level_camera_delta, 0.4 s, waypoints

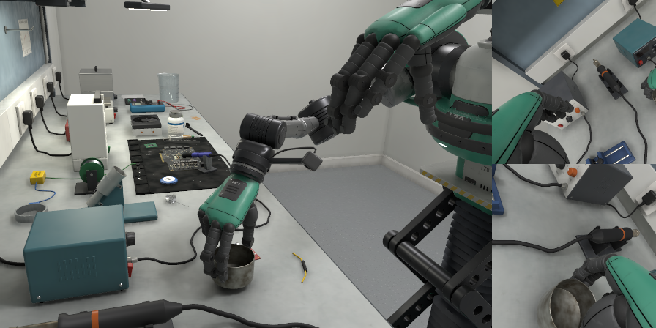R -7 377 578, 0 100 1, -54 1 -84, 63, tips 15 7 124, 24 85 125, 6 85 125, -10 41 57, -21 39 52. L 153 96 436, 0 100 0, 95 0 30, 96, tips 15 12 123, 21 -106 124, 4 -106 125, -13 -107 122, -28 -104 102. Camera 1268, 1 34 94, 100 -4 0

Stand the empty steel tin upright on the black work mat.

R487469548501513500486t501520499i499490500m500491499r499501499l500501499 L500500500
